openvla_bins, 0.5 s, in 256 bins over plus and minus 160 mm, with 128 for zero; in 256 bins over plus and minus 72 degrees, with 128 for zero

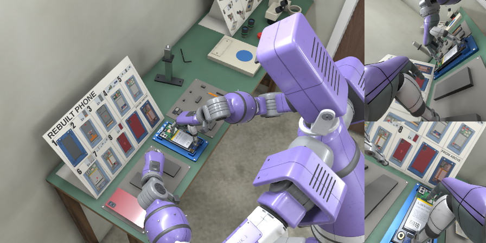R 5 59 1378, -10 70 70, -85 -43 31, 59, tips 15 -3 124, 15 98 125, 6 44 71, -10 40 64. L -103 149 1277, -26 14 95, -18 96 -19, 55, tips 15 1 125, 15 -94 126, 6 -44 74, -10 -40 66. Base. Camera 1159, 0 -61 -79

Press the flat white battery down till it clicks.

128 122 121 128 128 128 156 128 128 128 128 128 128 128 128 129 128 128 129 128 128 128 128 128 128 147 128 128 128 128 128 128 128 128 128 128 128 128 128 128 128
